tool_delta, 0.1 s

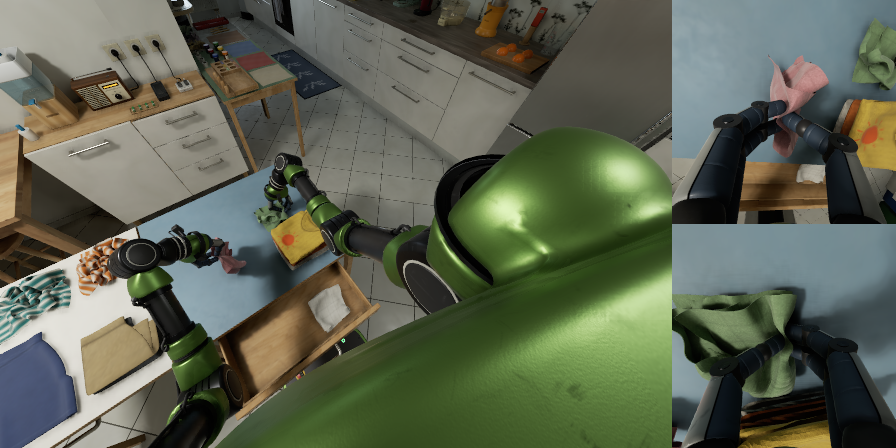R -229 784 562, 0 100 0, 90 0 44, 0, tips 0 -7 143, 12 8 145, -12 8 145. L -381 651 290, -3 97 25, 74 -15 66, 0, tips 0 7 143, 12 -6 145, -12 -6 145. Base. Camera 1619, 0 85 53, 100 0 0

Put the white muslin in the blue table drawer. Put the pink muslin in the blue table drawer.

R500500501t500507497i500493498m500493497 L451506490498501500500t500493497i500505498m500507497 B500500500
